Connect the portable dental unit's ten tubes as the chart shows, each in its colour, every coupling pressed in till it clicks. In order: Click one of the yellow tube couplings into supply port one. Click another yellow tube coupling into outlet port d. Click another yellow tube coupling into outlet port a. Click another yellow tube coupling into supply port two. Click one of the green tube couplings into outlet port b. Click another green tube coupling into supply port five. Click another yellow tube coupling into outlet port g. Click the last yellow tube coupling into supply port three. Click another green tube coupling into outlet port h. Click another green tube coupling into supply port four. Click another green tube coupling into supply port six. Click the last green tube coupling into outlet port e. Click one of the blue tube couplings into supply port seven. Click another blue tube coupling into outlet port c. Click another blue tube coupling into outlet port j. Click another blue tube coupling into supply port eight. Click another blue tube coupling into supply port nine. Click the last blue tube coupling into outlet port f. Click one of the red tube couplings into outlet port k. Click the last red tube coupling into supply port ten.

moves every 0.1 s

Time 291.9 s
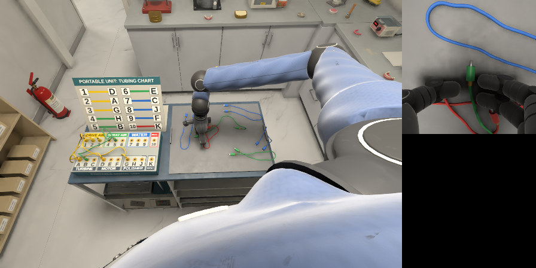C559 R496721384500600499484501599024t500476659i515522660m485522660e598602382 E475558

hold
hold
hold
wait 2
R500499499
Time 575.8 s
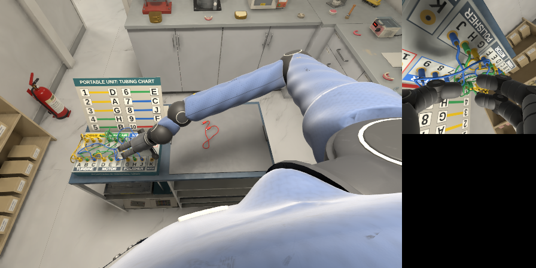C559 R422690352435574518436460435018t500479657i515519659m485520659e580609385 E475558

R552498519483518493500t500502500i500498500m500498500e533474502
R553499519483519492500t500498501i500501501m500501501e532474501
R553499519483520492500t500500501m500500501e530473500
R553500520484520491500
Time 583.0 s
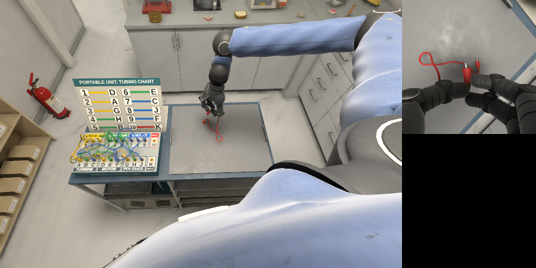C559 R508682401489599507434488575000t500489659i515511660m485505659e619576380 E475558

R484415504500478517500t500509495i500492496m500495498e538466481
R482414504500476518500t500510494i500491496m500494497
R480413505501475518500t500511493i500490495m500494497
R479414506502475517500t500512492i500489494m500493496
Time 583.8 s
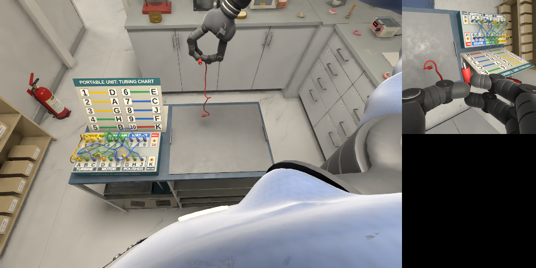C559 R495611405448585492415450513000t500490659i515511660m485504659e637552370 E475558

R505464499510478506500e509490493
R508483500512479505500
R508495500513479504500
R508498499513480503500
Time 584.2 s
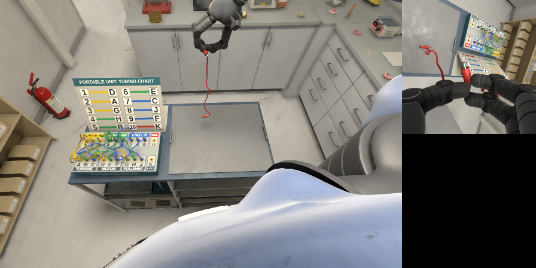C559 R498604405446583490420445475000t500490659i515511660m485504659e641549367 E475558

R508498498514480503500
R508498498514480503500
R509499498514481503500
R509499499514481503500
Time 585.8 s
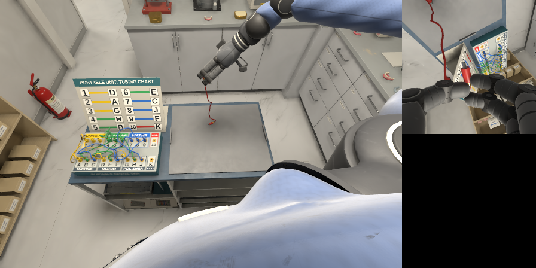C559 R495634396435576497466467412000t500490659i515511661m485504659e652557355 E475558

R429546453500500505500t500512492i500489494m500493495e467530531
R427546451501501505500t500513491m500492495e461534533
R429546451502501505500
R431547450503502506500
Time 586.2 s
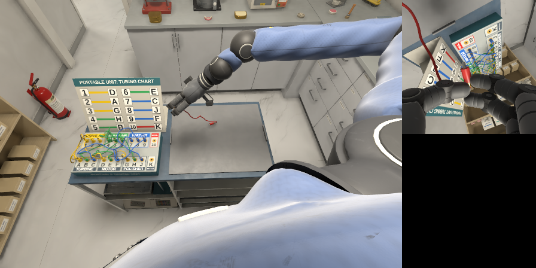C559 R464655375430572498468466411000t500490659i515511661m485504659e634572370 E475558

R432548449504502506500e449556522
R434547447505503507500e448560515
R439546449506503507500e452564505
R456545457507503508500e467559493
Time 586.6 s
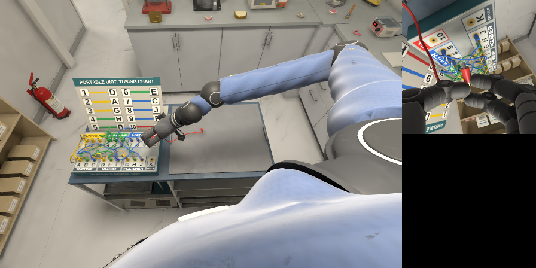C559 R437676354424565505468470410000t500490659i515511661m485504659e610598378 E475558

R471544466507504508500e483555482
R484540477505503506500e492545480
R492537486
R496530493
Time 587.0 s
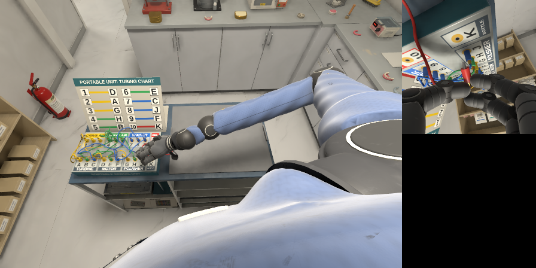C559 R431694346421560510467473409000t500490659i515511661m485503659e603617372 E475558

R497522497
R499512499t500511492m500493496
Rt500508495i500492496m500496498
Rt500506496i500493497m500498499
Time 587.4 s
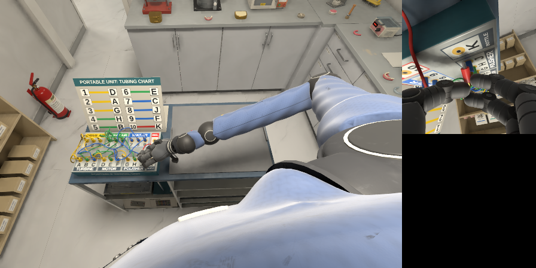C559 R431698346421560511467473409000t500490659i515511661m485504659e603621370 E475558

hold
hold
R500504501t500505497i500495498m500499499
R501509502
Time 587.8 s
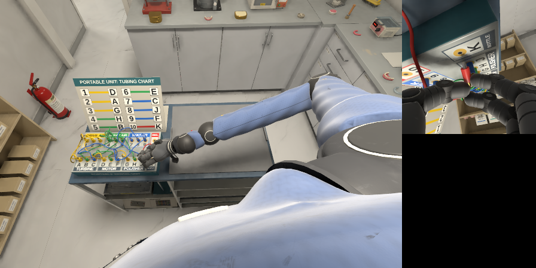C559 R431700347421560511467473409000t500490660i515511661m485504660e603621370 E475558

R501509501
R500507499
R499507498
R500506498
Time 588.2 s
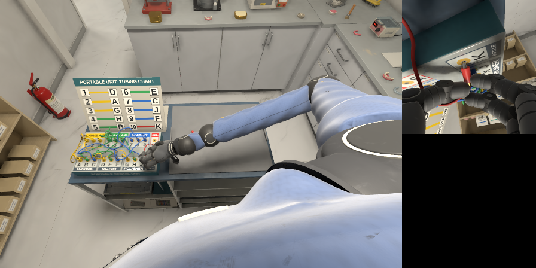C559 R431703347420560511467473409000t500490660i515511661m485505660e603623369 E475558

R501503498
R503502498t500504497
R505501498e504495501
R507499497
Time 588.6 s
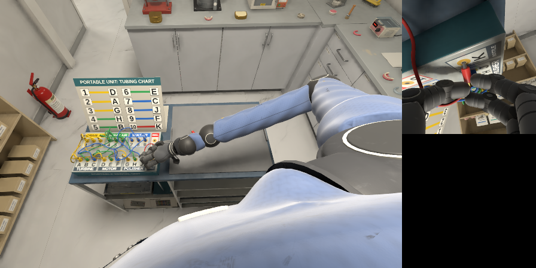C559 R432703347420559511467473409000t500490660i515511661m485505660e603622369 E475558

R510498496
R512498496
R512499496t500505496m500498499
R511500495t500506496i500494496
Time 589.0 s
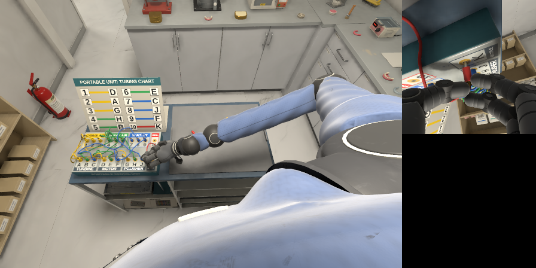C559 R435702346420559511467473409000t500490660i515512662m485504659e607621368 E475558

Ri500493496m500498500
hold
Rt500507495i500492495m500497499
hold
hold
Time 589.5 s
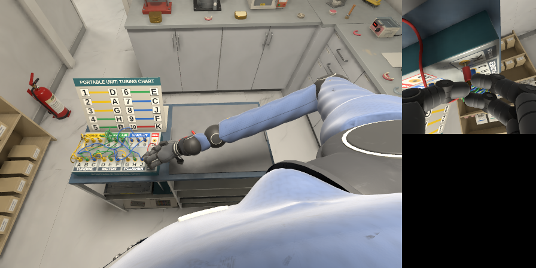C559 R436701346420559511467473409000t500490660i515512662m485504659e608620368 E475558

R503501497t500509494i500491494m500496498
R503499497
R502497498
R501494499
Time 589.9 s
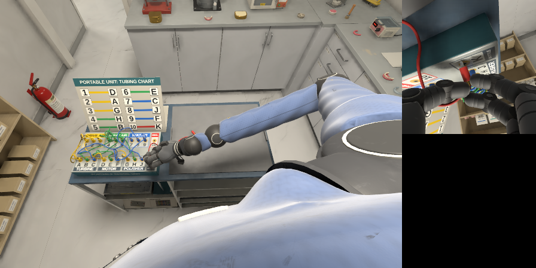C559 R437701346420559511467473409000t500490660i515510661m485504659e608620367 E475558

R498491499t500510493i500491495m500494497
R496491499t500507496i500494497m500497499
R494492499
R493493500
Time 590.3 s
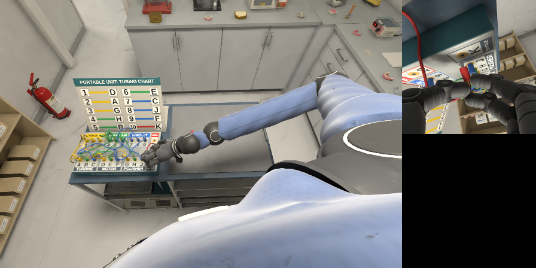C559 R435697346420560511467473409000t500490660i515510661m485504659e607619369 E475558

hold
hold
hold
R495504498
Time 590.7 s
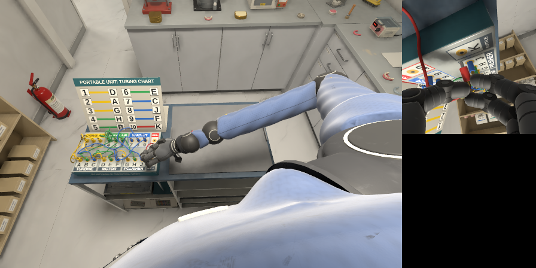C559 R434697346420560511467473409000t500490660i515510661m485504659e607619369 E475558

R491509497
R493509497
R498508498
R501507499
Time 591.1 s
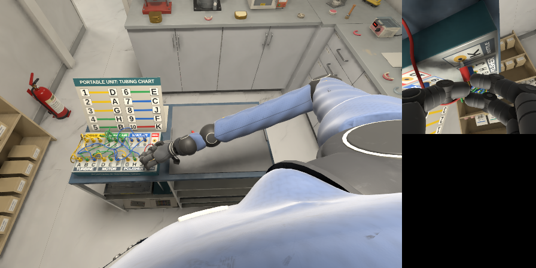C559 R432702346421560511467473410000t500490660i515510661m485504659e604622368 E475558

R501506499
R500504499
R501502499t500507495i500493496m500496498e501497502
R503501499t500508494i500492496m500495498
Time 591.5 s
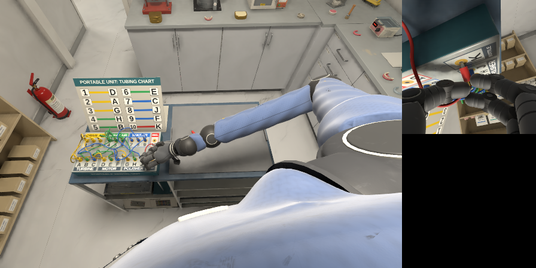C559 R432702346420560511467473409000t500490660i515511661m485505659e604622369 E475558

R505501499t500509493i500491495m500494497
R507500499t500510493i500490495m500493497
R508500499t500512492i500489494m500492496
R508500499t500513491i500488493m500491495
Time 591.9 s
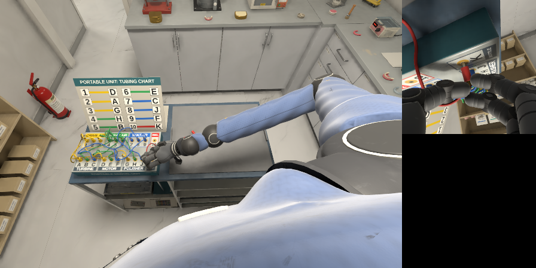C559 R435702346420559511467473410000t500490660i515511662m485504659e606621368 E475558

R507501499i500487493
R505501499
hold
hold
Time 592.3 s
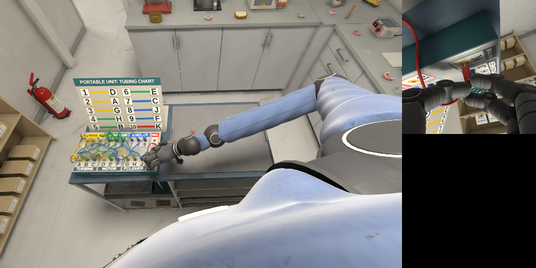C559 R436701346420559511467472410000t500491660i515511662m485505659e607620368 E475558

R504504499
R505505499
R504507499
R503509500
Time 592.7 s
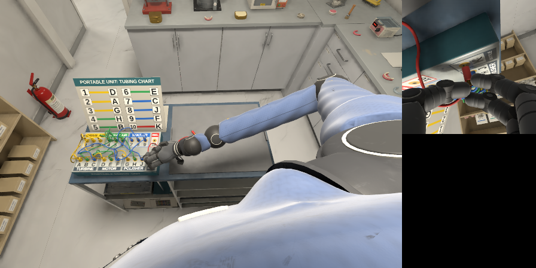C559 R436702346420559511468472410000t500491660i515512662m485505659e608621368 E475558

R502509500
R502509499
R502507499
hold
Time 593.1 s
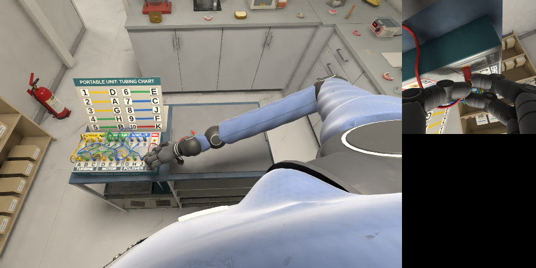C559 R436704347420559511467472410000t500491660i515512662m485505659e608621367 E475558

hold
R502502498t500510492i500488493m500493496
R502500498t500500496i500497495m500503498
R502498499t500489499i500507497m500514500
R502497499t500485501i500511498m500517501
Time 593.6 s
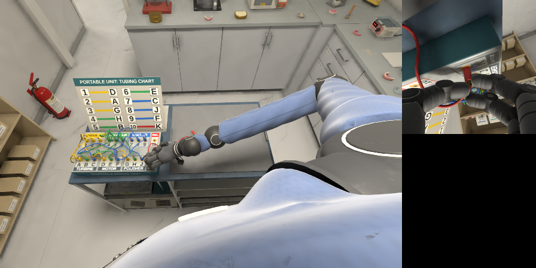C559 R437704346420559511467473410000t500489658i515513660m485508658e608621367 E475558

R503495498t500485501i500511499m500517502
R503494498t500493500i500507501m500509501
R506489498i500502500m500503500
R509484497
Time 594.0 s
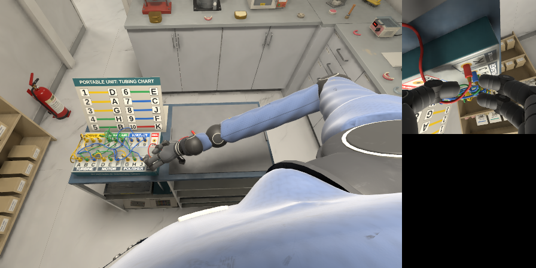C559 R439701346421560511467473410025t500475659i515523660m485523660e610619367 E475558

R511481496e514484501
R511482497
R507489498
hold
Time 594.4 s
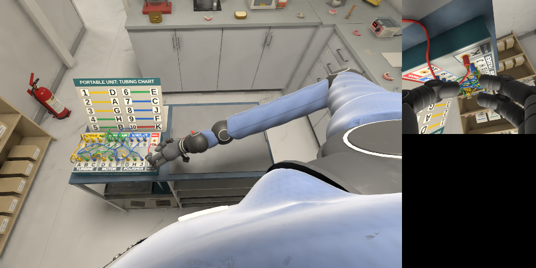C559 R443695345421560511467473410025t500476659i515523660m485523660e615614367 E475558

hold
hold
hold
R500485500502498497500
R500471502504495494500
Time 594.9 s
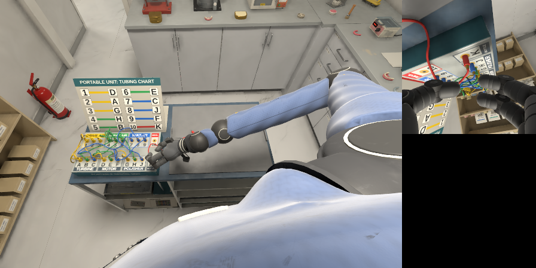C559 R443692345421561511468474409025t500476659i515523660m485523660e614613368 E475558

R500467505505492490500e493474519
R501467507506489486500e486477521
R501466509507488485500e479478523
R502467513507487484500e473480524
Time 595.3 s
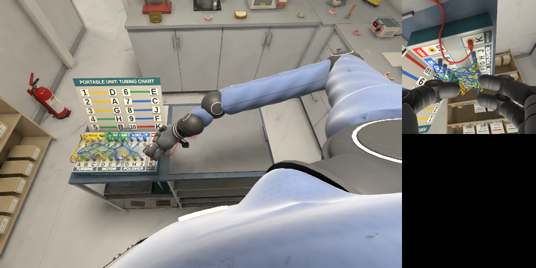C559 R444678348431572506479488403025t500476659i515523660m485523660e609603377 E475558

R503467516506486483500e467481525
R504467517506486484500e466479525
R504470517505489487500e471475522
R504476515503492490500
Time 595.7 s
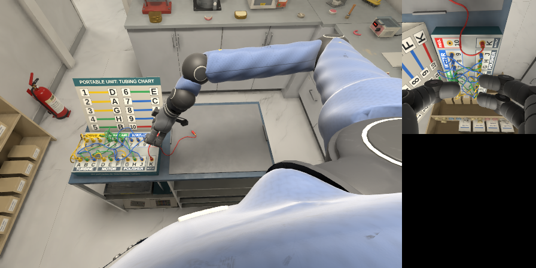C559 R447665356446584501496500400025t500476659i515523660m485523660e597595386 E475558

R502486508501496493500
hold
R499498499
hold
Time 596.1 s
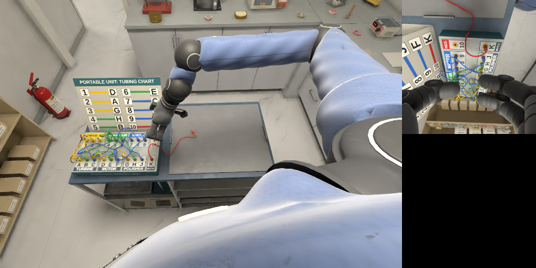C559 R447662358451587500500500400025t500476659i515523660m485523660e593591389 E475558

R501501499501499500500t500502500
R506510501502496499500t500505498i500497499m500497499
R512518503504491498500t500504500i500496500m500496500
R514522504508483497500t500504498i500497499m500497499
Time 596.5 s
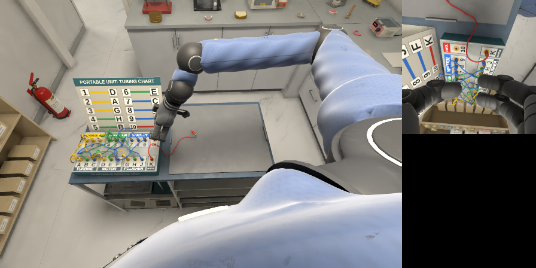C559 R451668360453588499511505401018t500480658i515520659m485520660e597592387 E475558

R515523505511476495500t500499501i500500501m500500501
R517526505513472494500t500500499i500499500m500499500
R518527506513470494500t500498502i500500501m500500501
R520527507512469494500t500501500i500498500m500498500e508497498
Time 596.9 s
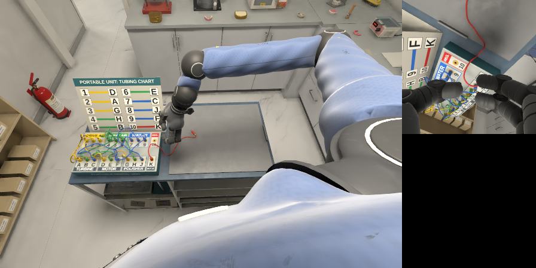C559 R458678362460592498547519414018t500479658i515520660m485520660e598593386 E475558

R521526508512468495500t500500501i500499500m500499500
R522524510511468495500
R523522510510468494500
R524520511510467495500
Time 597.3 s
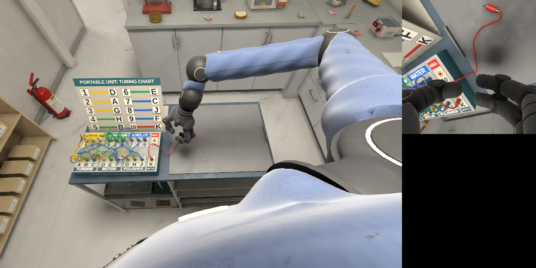C559 R468690367469595496584525451017t500479658i515519660m485519660e600592385 E475558

R524519512509467495500
R525518513508467495500e506492500
R525517514507467495500
R525516515506467495500
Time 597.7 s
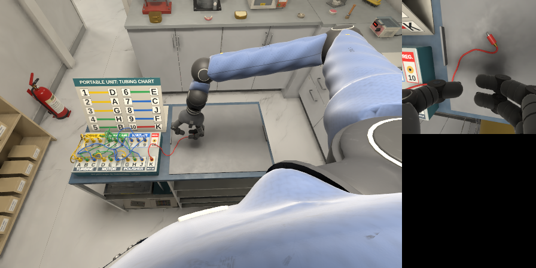C559 R480699373478597494598522502017t500479659i515519660m485519660e603589385 E475558

R525517514505467495500
R523518512505469496500
R518518509504473497500
R512519506502480497500
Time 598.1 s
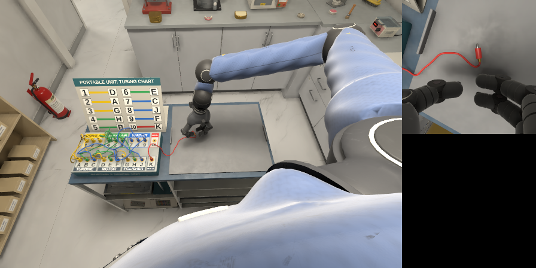C559 R490708379487599493587515548017t500479659i515519660m485519660e603589385 E475558

R506517503501488498500
R502509500501495499500
hold
hold
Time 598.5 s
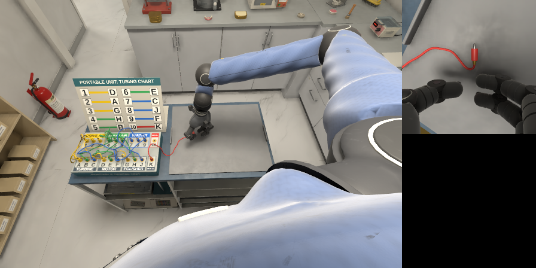C559 R492713380490599492581513557017t500479659i515519660m485519660e602590385 E475558

R497504504500498500500
R494510509500496500500e492502503
R493514511500496500500
R493515511500496500500
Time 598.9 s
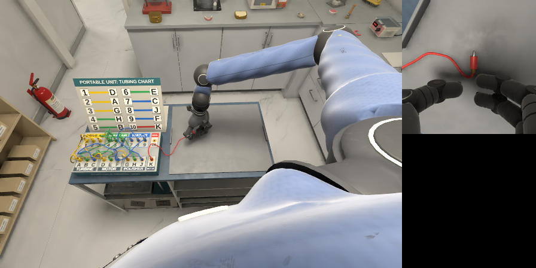C559 R490717384490599491578513561017t500479659i515519660m485519660e598591386 E475558

R496514506
R498511501
R500507498501500500500
R500503498
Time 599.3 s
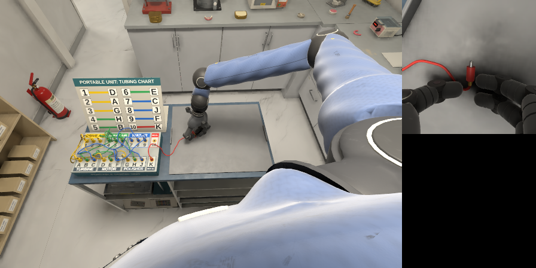C559 R489723386491599491577513563017t500479659i515519660m485519660e596594386 E475558

hold
hold
Rt500504500i500496500m500496500
R500499499t500505500m500495500
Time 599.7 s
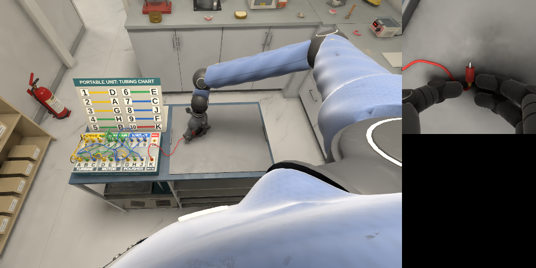C559 R489723386490599491577513563016t500480659i515518660m485518660e596594386 E475558

Ri500495500
Rt500504500i500495500m500495500
Rt500503500i500501500m500495500
Rt500504500i500502500m500495500
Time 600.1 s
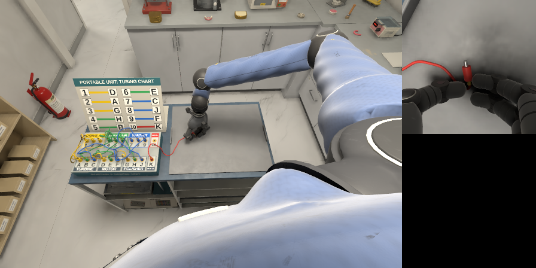C559 R489723386490599491577513563006t500484659i515513660m485512660e596594386 E475558

Rt500504500m500495500
Rt500500499m500495500
Rm500495500
Rt500499499m500495500
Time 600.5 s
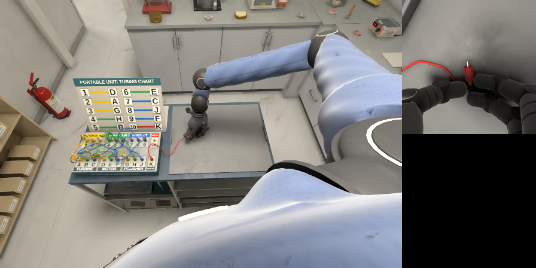C559 R489723386490599491577513563004t500485659i515516660m485507660e596594386 E475558

Rt500502499i500499499m500500499
R499497499t500506498i500496499m500498498
R499495499t500510495i500493497m500496496
R499491499t500512494i500491496m500493496
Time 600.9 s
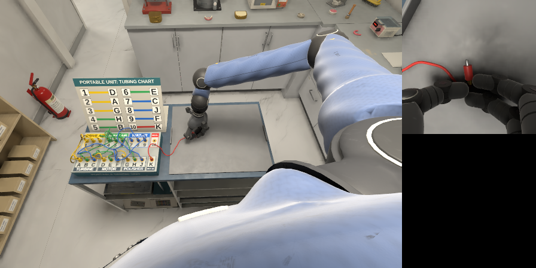C559 R489722386490599491577513563000t500489657i515513659m485504658e596594386 E475558

R500488499t500498501i500501501m500501501
R500484498t500501500i500500501m500498500
R499481498t500505498i500497500m500494498
R499482499t500509495i500493497m500493496
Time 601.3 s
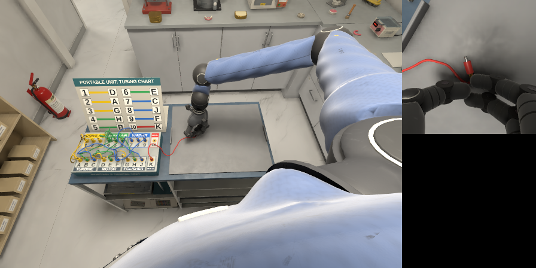C559 R489716386490599492577513563000t500492656i515510658m485503658e598591386 E475558

R499486499t500508495m500494496
R499492499t500508496i500495498
hold
Rt500504498i500499500m500497498
